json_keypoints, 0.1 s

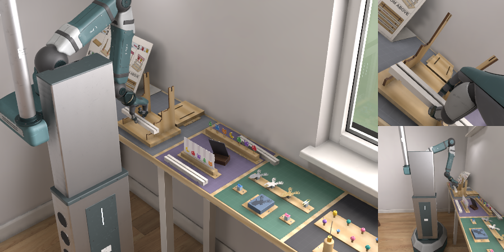R 100 -389 920, 4 -3 -100, 0 -100 3, 12, tips 17 28 124, 16 64 125, 6 45 63. Base. Camera -1630 875 2245, 63 -56 -54, -67 -74 -1
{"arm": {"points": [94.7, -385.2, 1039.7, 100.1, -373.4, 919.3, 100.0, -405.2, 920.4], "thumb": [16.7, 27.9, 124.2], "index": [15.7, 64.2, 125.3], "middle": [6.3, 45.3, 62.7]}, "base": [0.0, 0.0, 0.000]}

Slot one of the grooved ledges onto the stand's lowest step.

{"arm": {"points": [93.5, -385.2, 1040.0, 99.1, -379.3, 919.9, 99.0, -399.3, 920.6], "thumb": [17.6, 37.0, 122.1], "index": [17.0, 55.7, 122.6], "middle": [6.3, 45.5, 62.8]}, "base": [24.5, 0.0, 0.000]}
